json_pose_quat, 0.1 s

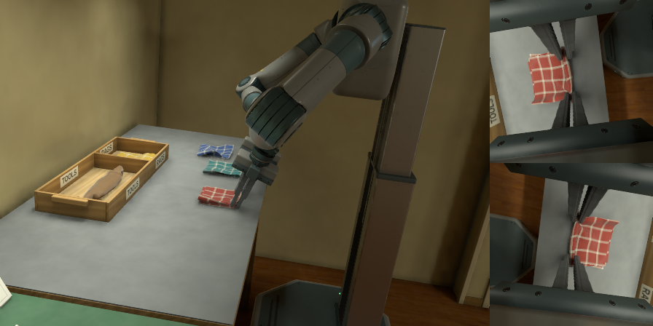R 363 132 18, 34 12 -93, 94 0 34, 11. L 362 237 17, 34 -12 -93, -94 0 -34, 7. Base. Camera 225 1503 604, 9 -94 -34, -99 -13 10
{"right": {"position": [0.363, 0.132, 0.018], "rotation": [0.081, 0.688, 0.702, 0.165], "gripper": 0.011}, "left": {"position": [0.362, 0.237, 0.017], "rotation": [0.078, -0.687, 0.703, -0.165], "gripper": 0.007}, "base": [0.000, 0.000, 0.000]}

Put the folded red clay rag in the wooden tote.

{"right": {"position": [0.365, 0.132, 0.017], "rotation": [0.085, 0.687, 0.701, 0.170], "gripper": 0.007}, "left": {"position": [0.365, 0.238, 0.015], "rotation": [0.081, -0.687, 0.702, -0.170], "gripper": 0.003}}
